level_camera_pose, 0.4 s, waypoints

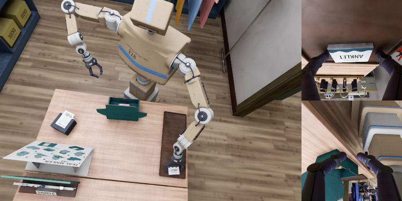R -256 1162 744, 40 87 -29, 58 0 81, 19, tips 0 -18 146, 0 17 147. L 332 1281 76, 3 85 -53, 100 0 5, 93, tips 0 55 146, 0 -54 146. Base. Camera 1303, 11 90 42, 99 -13 0
R436791436540587471558500581019t500500500i500500500 L583820269503585447600500505093t500500500i500500500 B500500500

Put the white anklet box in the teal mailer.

Rt500500499 L583820269503585447600500505079t500493500i500506500
